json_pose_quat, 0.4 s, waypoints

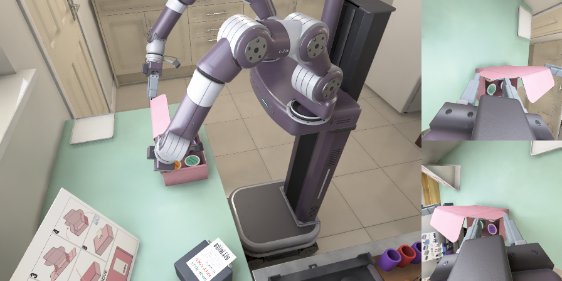R 529 -175 211, 24 59 -77, 20 -81 -56, 50. L 527 180 207, 26 -59 -77, -18 -81 56, 51. Base. Camera 469 799 833, -12 -72 -68, -98 20 -3
{"right": {"position": [0.529, -0.175, 0.211], "rotation": [0.306, -0.939, -0.058, -0.149], "gripper": 0.050}, "left": {"position": [0.527, 0.180, 0.207], "rotation": [0.305, 0.939, -0.045, 0.153], "gripper": 0.051}, "base": [0.000, 0.000, 0.000]}

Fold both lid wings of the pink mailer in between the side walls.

{"right": {"position": [0.531, -0.163, 0.209]}, "left": {"position": [0.528, 0.168, 0.208], "rotation": [0.305, 0.939, -0.049, 0.151]}}
